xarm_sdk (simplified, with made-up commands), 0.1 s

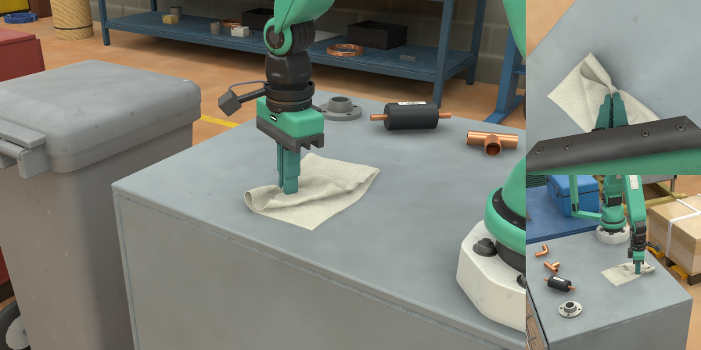R 276 229 935, 0 0 -100, 94 34 0, 3. Camera -468 369 1310, 89 -12 -43, -14 -99 -1
arm.set_servo_cartesian([276.2, 229.2, 934.9, -180.0, 0.0, 109.9])
arm.set_gripper_position(22)

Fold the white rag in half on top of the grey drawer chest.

arm.set_servo_cartesian([269.1, 227.9, 953.4, -180.0, 0.0, 107.6])
arm.set_gripper_position(0)
